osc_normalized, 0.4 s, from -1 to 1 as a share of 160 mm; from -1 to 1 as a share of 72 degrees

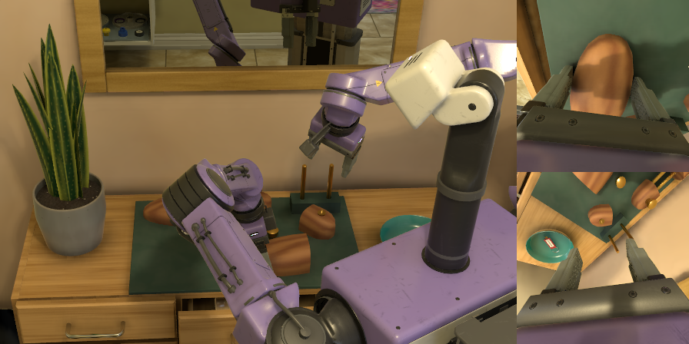R 489 -128 262, 34 -17 -93, 86 46 22, 66. L 536 -10 25, -11 -23 -97, 91 -42 0, 85. Base. Camera -552 724 1173, 68 -45 -58, -53 -85 3

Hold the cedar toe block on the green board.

[0.126, -0.041, -0.143, 0.052, -0.122, -0.218, -0.23, 0.034, 0.139, 0.038, 0.000, 0.000, 0.000, -0.59, 0.000, 0.000, 0.000]
